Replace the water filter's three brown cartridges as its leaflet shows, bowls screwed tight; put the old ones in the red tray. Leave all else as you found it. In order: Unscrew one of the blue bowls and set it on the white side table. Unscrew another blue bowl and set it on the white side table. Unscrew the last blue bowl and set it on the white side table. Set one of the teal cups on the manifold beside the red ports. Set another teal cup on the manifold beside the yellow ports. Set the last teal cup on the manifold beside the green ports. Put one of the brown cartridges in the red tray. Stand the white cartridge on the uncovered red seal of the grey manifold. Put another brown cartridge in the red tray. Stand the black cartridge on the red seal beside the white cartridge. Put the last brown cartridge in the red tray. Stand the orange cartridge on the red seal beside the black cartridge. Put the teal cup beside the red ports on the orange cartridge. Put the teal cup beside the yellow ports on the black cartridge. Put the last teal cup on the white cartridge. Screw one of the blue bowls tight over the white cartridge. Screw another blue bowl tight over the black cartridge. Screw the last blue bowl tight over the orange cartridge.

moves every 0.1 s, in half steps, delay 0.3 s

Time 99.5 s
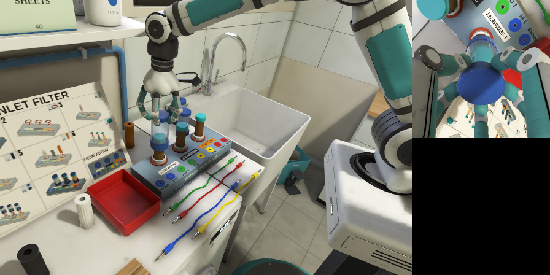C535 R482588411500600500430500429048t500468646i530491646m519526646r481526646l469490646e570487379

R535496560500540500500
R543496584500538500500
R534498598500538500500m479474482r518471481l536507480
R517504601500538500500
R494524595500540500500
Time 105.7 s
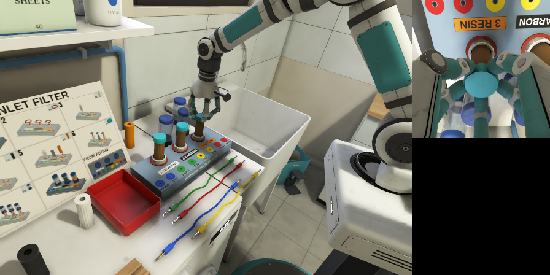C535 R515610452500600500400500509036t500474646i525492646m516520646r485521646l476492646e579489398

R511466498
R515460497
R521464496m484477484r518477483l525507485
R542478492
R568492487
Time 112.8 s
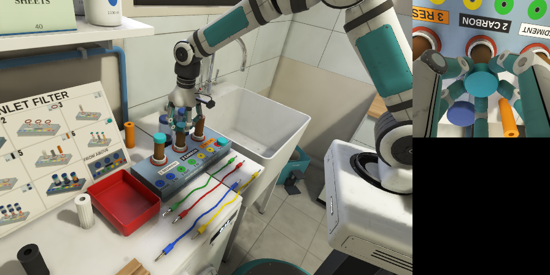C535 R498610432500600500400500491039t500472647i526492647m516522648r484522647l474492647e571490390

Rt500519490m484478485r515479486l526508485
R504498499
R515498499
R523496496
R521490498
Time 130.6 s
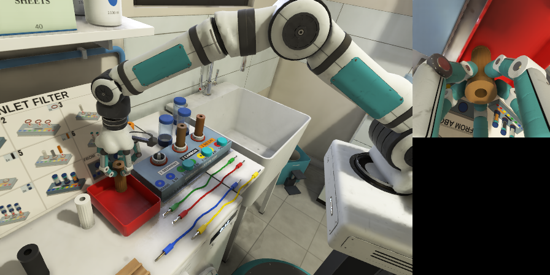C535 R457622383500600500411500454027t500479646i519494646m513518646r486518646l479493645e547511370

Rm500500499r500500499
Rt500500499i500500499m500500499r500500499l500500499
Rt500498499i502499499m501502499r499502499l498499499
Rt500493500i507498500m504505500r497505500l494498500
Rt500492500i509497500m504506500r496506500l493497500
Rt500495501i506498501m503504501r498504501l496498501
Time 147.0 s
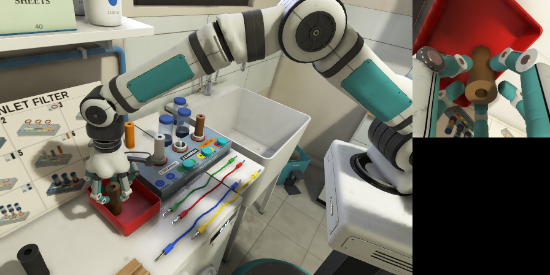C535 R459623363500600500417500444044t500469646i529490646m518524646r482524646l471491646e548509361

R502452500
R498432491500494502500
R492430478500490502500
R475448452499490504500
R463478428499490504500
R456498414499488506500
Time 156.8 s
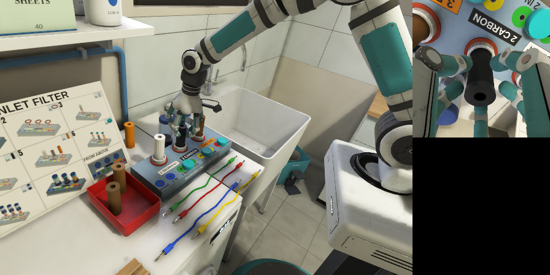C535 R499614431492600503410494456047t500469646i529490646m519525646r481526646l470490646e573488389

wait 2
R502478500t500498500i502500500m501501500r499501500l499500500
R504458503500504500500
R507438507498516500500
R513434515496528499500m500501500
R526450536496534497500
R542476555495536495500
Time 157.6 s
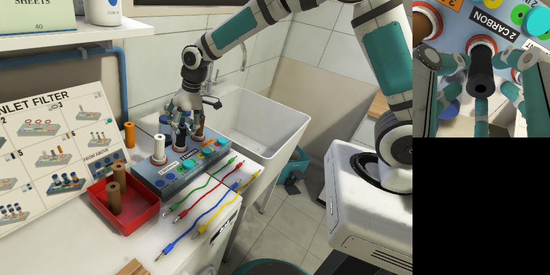C535 R499610431492600503410494457051t500467646i532490647m520527647r480527647l468490647e575486388

R552500569495536493500
R553514572497536493500
R545516562497536493500
R536510544499532496500
R520504522501520496500
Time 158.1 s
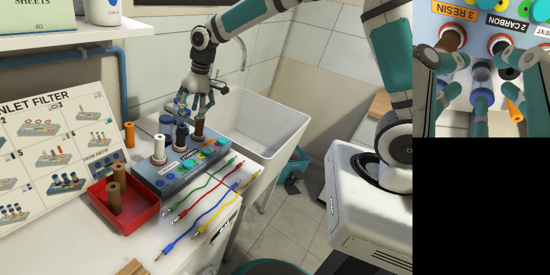C535 R506600440495600501402496483052t500466646i533490647m520528647r480528647l468490647e580484391

hold
R502498500500500500500
hold
hold
R500520498t500501500i498500500m499499500r501498500l502500500
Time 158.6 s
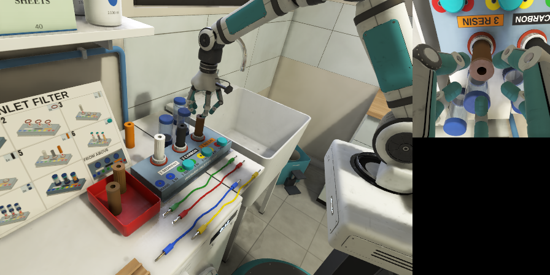C535 R514603452500600500400500509052t500466646i533490647m520528647r480528647l468490647e581486396

R500542498t500504500i495501500m497496500r503495500l505501500
R502552498t500508500i492502500m495493500r505492500l508502500
R502542500t500510501i490503500m494491500r507491500l510503500
R502524500t500511501i490504500m494491500r504495500l510503500
Rt500504500i495502500m497496500r504495499l505502500
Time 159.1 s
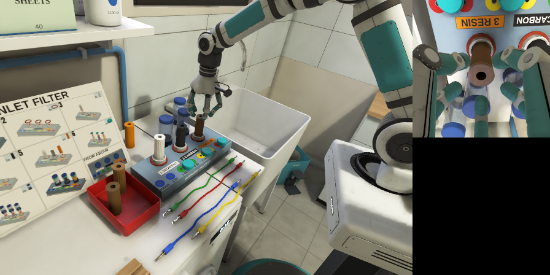C535 R514607452500600500400500509049t500467646i531490647m519527647r481526647l469490647e579488397

R502498498t500502499i498501499m499498499l502501499
Rt500511493i484505491m490487491r511485491l515505491
Rt500520488i473508482m483477482r517476482l526508482
Rt500524485i468510477m480473477r521472476l531510478
R502494500i468510477
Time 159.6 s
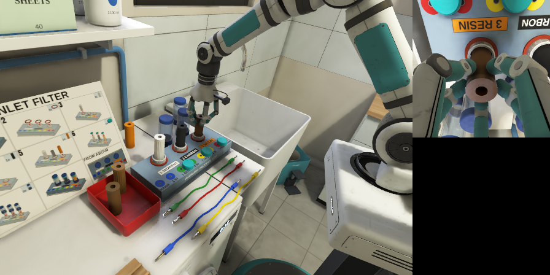C535 R514613452500600500400500508032t500476647i523493648m514519648r486519648l478493648e577490399

R502478500t500519489i473508483m483477483r518477482l525508484
R502456498m483477482
R499428494500494500500
R495410485500486500500t500521488i471508480m482475480r520476479l527509482
R485410462500482500500t500523486i467509477m480473477r522473476l530510479
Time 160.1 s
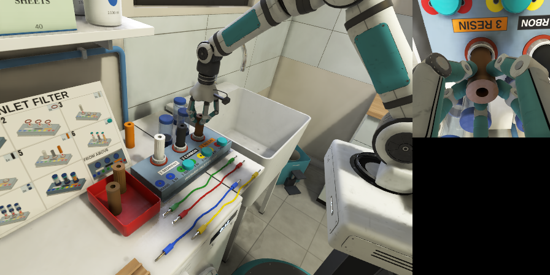C535 R514613452500600500400500508028t500479646i522494646m513518646r487517646l480493645e578490399

R476422436500482500500t500526483i464510473m478470473r523471472l533511475
R469440418500482500500t500527483i463510472m477469472r524469471l534511474
R465458409500482500500
R462478405498482500500m477470471r524470471
R460494402498482500500
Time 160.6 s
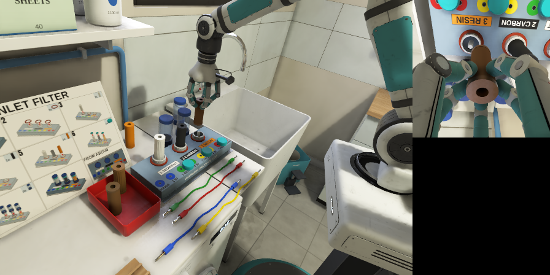C535 R511592444500600500400500497027t500479646i521494646m513518646r487517646l480494645e584482390

R462510403500482500500
R464522405500482500500
R463530407498482502500
R463534407498482502500
R465536408500482502500
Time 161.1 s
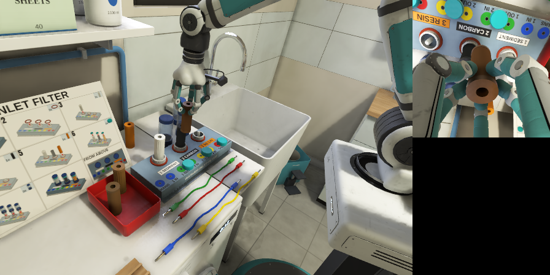C535 R500587419500600501402500480027t500479646i521494646m513518646r487517646l480494645e583479379

R465536408500482500500
R465536409498482500500
R463536409498484500500
R465536409500484502500
R467534410500482502500
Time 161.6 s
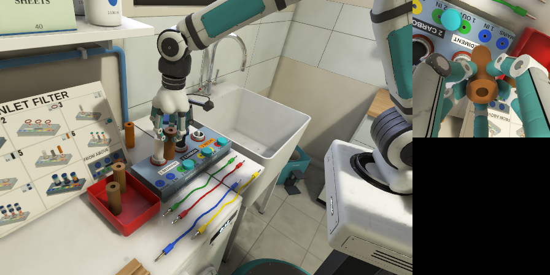C535 R490597393500600501407500464027t500479646i521494646m513518646r487517646l480494645e575482372

R472528423498482502500
R479520443498484502500
R489508471500490502500i463510471m476470471r525471471
R498502491500496500500
hold
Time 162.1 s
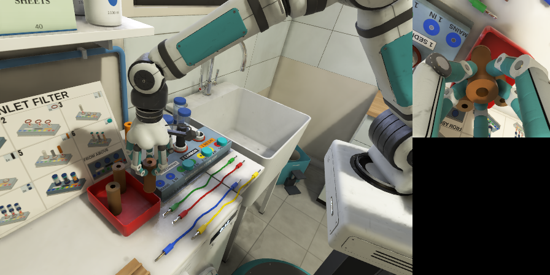C535 R480607369500600500414500449027t500479646i521494646m513518646r487517646l480494645e566488364

hold
R503516505
R505536507500500502500
R503554505
R504560503
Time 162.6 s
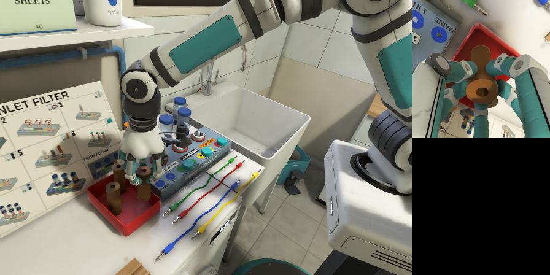C535 R478608365500600500416500445027t500479646i521494646m513518646r487517646l480494645e564490362

R504550501
R504530501t500521488i470507480m480476480r520477480l527508483
R504512501t500507497i489503495m493491495r508491495l510503496
Rt500499500i500501500m500500501r500500501l500500501
Ri501500500m500501500r500501500l500500499
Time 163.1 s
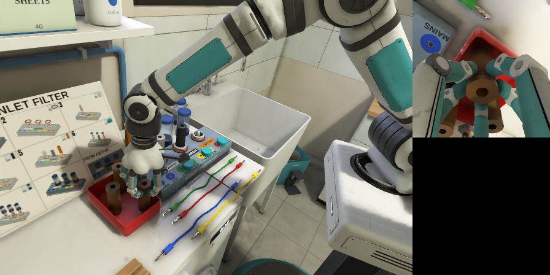C535 R479622366500600500416500445027t500479646i521494646m513518646r487517646l480494645e559495363

Rt500500499m500500499r500500499l500500499
Rt500500499i500500499m500500499r500500499l500500499
Rt500498499i502499499m501502499r499502499l498499499
Rt500494500i505498500m503505500r496506500l494498500
Rt500493500i506497500m504506500r496507499l492498500
Rt500496501i504498501m502504501r497504500l495498501
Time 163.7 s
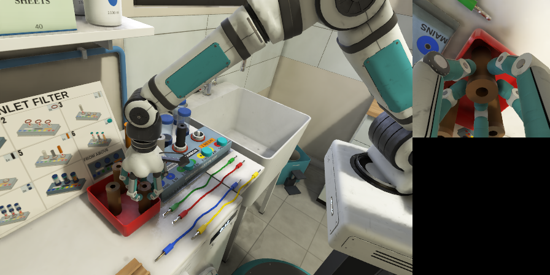C535 R479623366499600500416500445032t500476646i524493646m515519646r486519647l478493646e558496363

hold
Rr500500501
hold
hold
R502474502t500496500i503499500m502502500r498502500l497499500
R502452502
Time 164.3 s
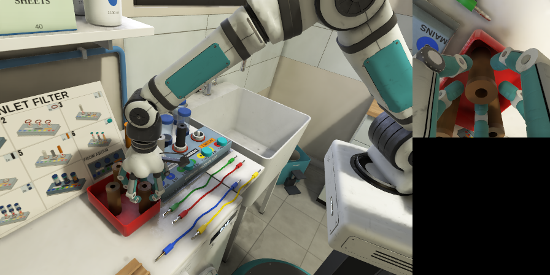C535 R479623366500600500416500445045t500470646i530490647m518525647r482525646l471490646e558496363

R502442509498506502500m502502500
R507446518498512502500
R510452541495514503500
R514456562493514507500
R519462581492514509500
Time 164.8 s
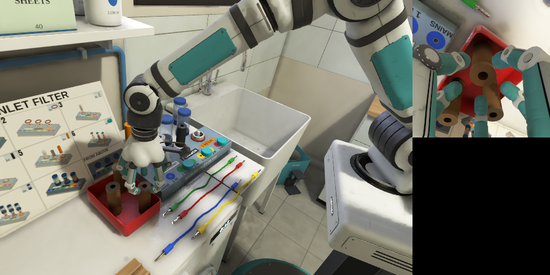C535 R479614367499600499415499448051t500466647i532489647m520527647r480527647l468489646e561492363

R521466590490512510500
R518474595490512510500
R516480597490512510500
R509490598488512510500
R503494600488514510500
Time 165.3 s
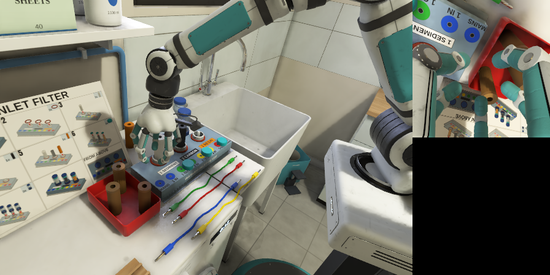C535 R482605383493599493410490458052t500466647i532489647m520527647r480527647l468489646e570486371

R492500600488514508500
R481504598489512506500
R467510593491512504500
R456514589491514504500
R443516582491514502500
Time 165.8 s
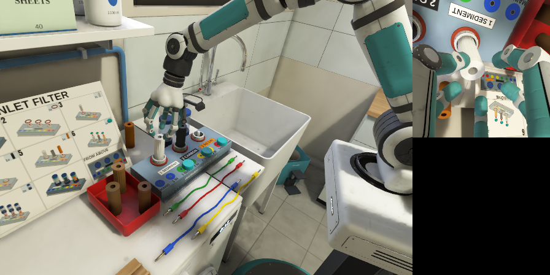C535 R482602412482597483407478472052t500466647i532489647m520527647r480527647l468489646e572487384

R434518577492514498500
R433518562495512497500
R435516550496512497500
R441514541496512499500
R447514532496512497500
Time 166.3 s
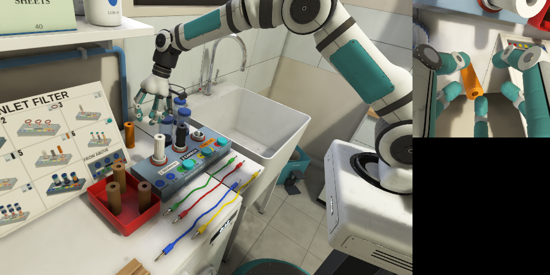C535 R467607434480595477404476486052t500466647i532489647m520527647r480527647l468489646e561505398

R457514522498510498500
R478506510500506500500
R496498501
hold
hold
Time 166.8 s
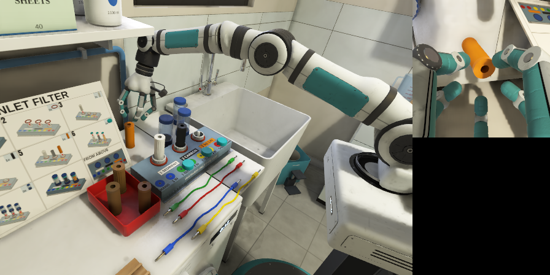C535 R452612443481595476402479496052t500466647i532489647m520527647r480527647l468489646e551532405

R497526493t500502500i497501500m498498500r502498500l502501500
R490552488t500506500i494502500m496495500r504495500l505502500
R491560486t500509500i491503500m494492500r506493500l508503500
R492548488t500511500i489504500m493491500r506491500l510503500
R498526491i494502500m497495500r503496500l510503500
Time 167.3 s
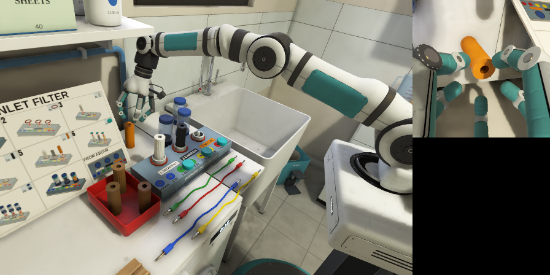C535 R452615442480595476402479496049t500467647i531490647m519526647r481526647l469490646e550534405

Rt500502500i494502500m501501500r503495500l505502500
R502500498t500505497i491503495m494491495r505493496l507502496
R502500498t500516491i476507485m484477484r514480486l522506486
Rt500525485i465511474m477468474r520471475l533509476
Rt500527483i463512471m477467471r522470472l536510473
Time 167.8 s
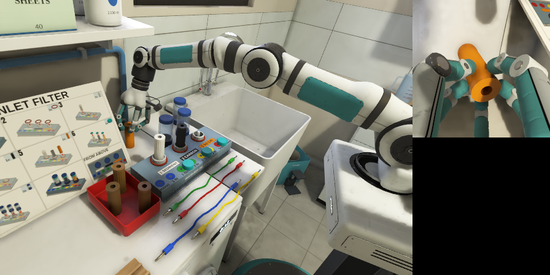C535 R450624440480595476402478496033t500476647i523493648m515521648r486519648l477493648e548541404

Ri464513472l536510473
Rt500527482
Rm479469472
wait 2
R506480499
R512460500
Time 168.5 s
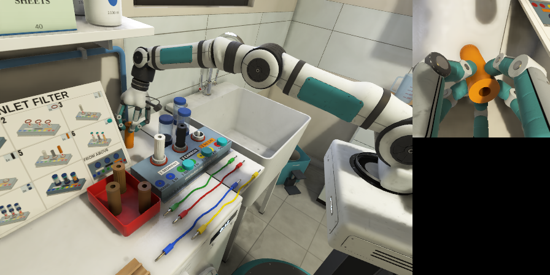C535 R450624440480595476402479496027t500478646i520492646m512518646r487517645l478494646e548541404

R526430503500502500500
R540414506500504498500i465514472l536509473
R549402508500506498500
R555406509500506498500
R561412512502504498500
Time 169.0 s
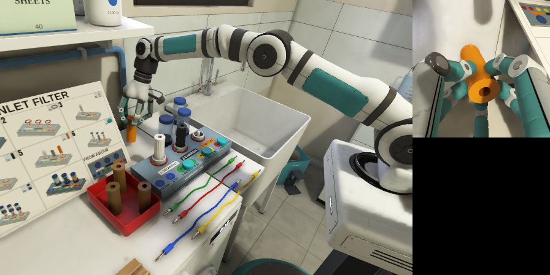C535 R453614440480595476402479497027t500478646i520492646m512518646r487517645l478494646e550532404

R569424514503504496500
R585448515501504496500
R598472517501504496500
R604488519503506496500m480468473
R604496519503506496500l537508473
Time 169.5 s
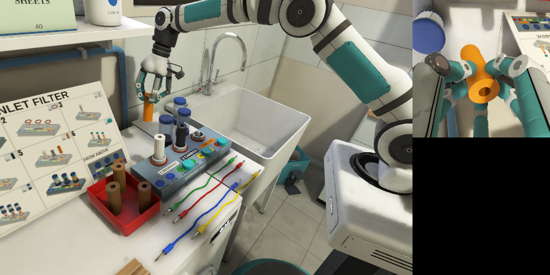C535 R469592444480596479402480502027t500478646i520493646m512518646r487517645l478493646e562507401

R604508519503504496500
R602520518503504496500
R595538517503504496500
R585552515503506496500
R567552511503506496500
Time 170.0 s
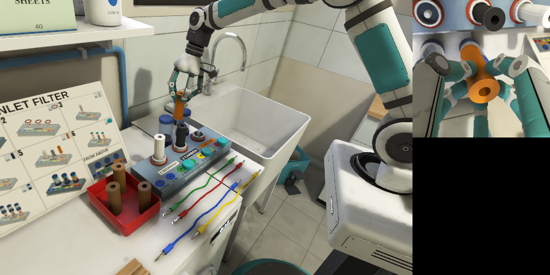C535 R496591449482597482402482506027t500478646i520493646m512518646r487517645l478493646e577490399

R551542508502504498500
R530522504
hold
hold
hold
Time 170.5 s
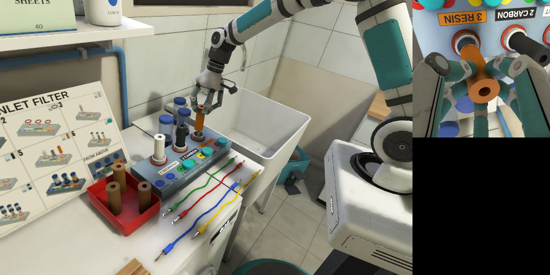C535 R515604452482597485402484510027t500478646i520493646m512518646r487517645l478493646e584486400

hold
R500512498
R498526498i465514472r522472474l537508472
R498534498
R500534498
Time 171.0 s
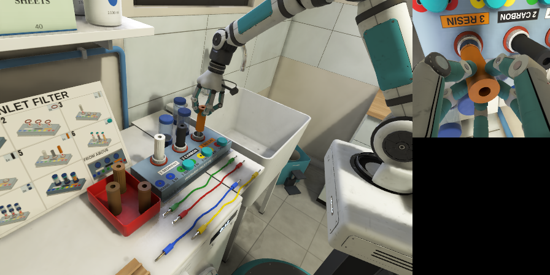C535 R515604452483597485402484510027t500478646i520493646m512518646r487517645l478493646e585486400

R502528498
R502522498
R502510498
hold
hold
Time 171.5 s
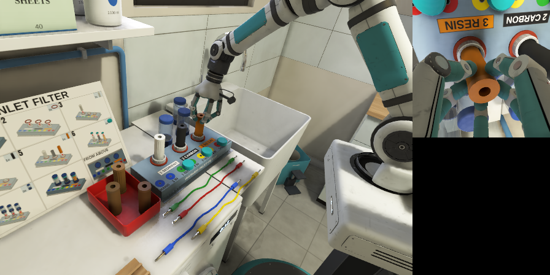C535 R514613452483597485402484510027t500478646i521493646m512518646r487517645l478493646e582490403

Rt500521487i472512480m485474481r518477482l530506480
Rt500507496i489504495m494490495r507492495l511502495
Rt500499500i500500501m500500501r500500501l500500501
Ri501500500m500501500r500501500l499500500
Rr500500499
Rt500500499i500500499m500500499r500500499l500500499
Rt500498499i502499499m501501499r499502499l498499499
Rt500493500i507498500m505505500r496506500l495498500
Rt500492501i508498500m506506500r495507500l494497500
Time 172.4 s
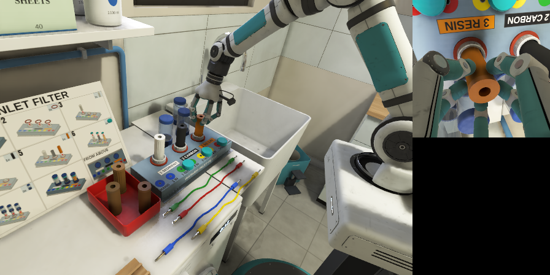C535 R514614452483597485402484510032t500476646i523492647m513520647r486519646l476493646e582490403

Rt500496501i505499500m504504500r497505501
Ri502500500l498499500
hold
hold
R502474500t500496500i504499500m502503500r498503500l496499500
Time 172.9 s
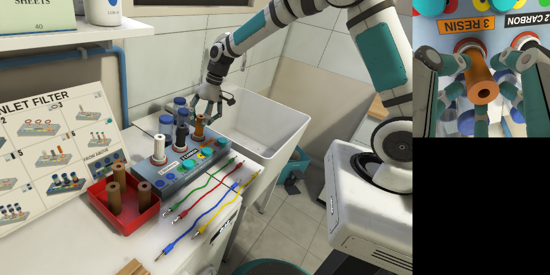C535 R515614452483597485402484510047t500469646i529490646m518525646r481525646l470490646e581490403

R504450499t500495500i505498500m503504500r497503500
R513434496503504496500
R528440493504506493500
R551466488508504489500
R573500484513504484500
R577524483514504482500
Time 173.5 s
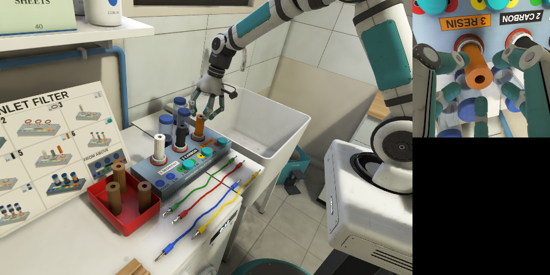C535 R516605452483598486402485511054t500465646i534489646m521529646r479528647l467489646e585486400

R571540483511504484500
R556564487509506487500
R540582492508506491500
R524580494505506495500
R511564496502506498500
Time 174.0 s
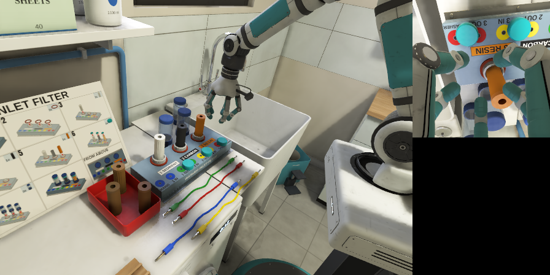C535 R533606448495600496401496514056t500464646i534489646m521529646r479529647l466489646e591480394

R504536499
hold
R502498500500500500500
R502498498
R500502498t500501500i499501500m500499500r501499500l501500500
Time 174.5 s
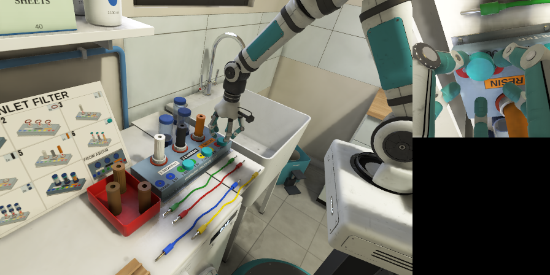C535 R538624447500600500402500519056t500464646i534489646m521529646r479529647l466489646e586485399

R502516498t500504500i496502500m498497500r503497500l504501500
R502528500t500506500i494502500m497495500r504496500l505502500
R502534500t500508500i492502500m495493500r505493500l508503500
R502530500t500510500i491503500m494492500r506492500l509503500
R504516499t500504500i496501500m497497500r503496500l504501500
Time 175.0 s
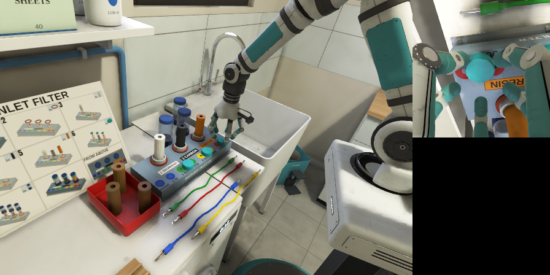C535 R538625447500600500402500519055t500465646i534489646m521529646r479528647l467489646e585486399

Rt500501500i499500500m499500500r501499500l500499500
R502502498t500507496i490503495m494491495r507491494l509503495
Rt500514493i480507490m488483490r513482489l519506490
Rt500519490i474509485m484478485r516477484l525509486
hold
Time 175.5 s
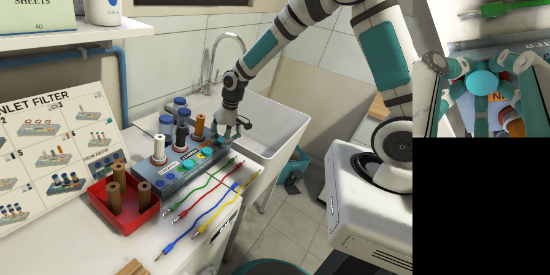C535 R538631447500600500402500519039t500473647i527491647m517523647r484522647l474492647e583489402

R502496498m485479486l523508487
R502482498r516479485
R502464498m486478486
R502438500500498500500
R500418500500496500500
R496408501500494500500
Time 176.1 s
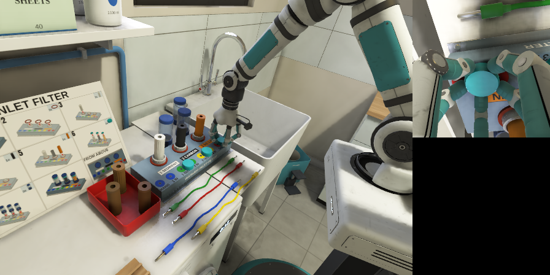C535 R538630447500600500402500519036t500475646i525491646m515522646r485521646l476492645e583488401

R489412502500494500500
R468432506500494500500
R447458510
R424482515498494500500
R413496517500494500500
